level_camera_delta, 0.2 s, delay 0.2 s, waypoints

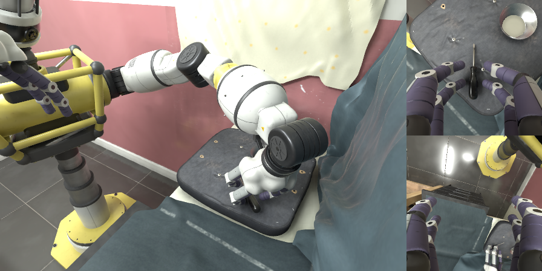R -445 300 445, 0 100 0, 24 0 97, 202, tips 29 -117 235, 29 116 235, -29 116 235, -29 -116 235. L 156 573 498, -9 90 42, 98 0 21, 50, tips 29 38 235, 29 -38 234, -29 -38 235, -29 38 235. Camera 672, 0 58 82, 100 0 0

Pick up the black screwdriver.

R500500500r500500500 L500502500500502500499t500500500i500500500m500500500r500500500
